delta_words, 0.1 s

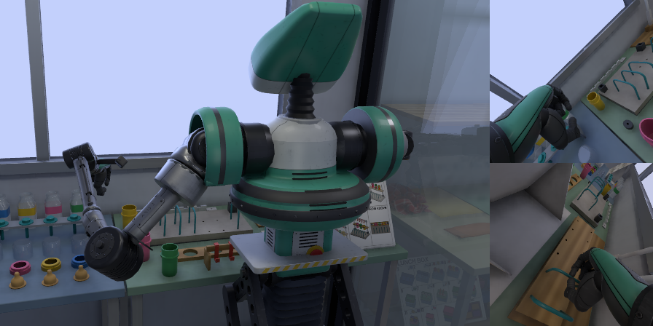R 349 640 1680, 16 99 5, -93 17 -32, 0, tips 17 37 106, 19 53 107, 7 44 66, -9 40 59, -21 39 53. L -382 529 1307, 0 95 31, 0 31 -95, 6, tips 18 -32 106, 18 -63 108, 7 -43 74, -10 -40 66, -21 -39 60. Base. Camera 724, 2 31 95, 100 -6 0

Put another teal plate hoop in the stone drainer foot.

R up 9t501505498i501495498m500500498r500501499l500501499 L right 0t500500500i500501500m500500500r500500500l500500500
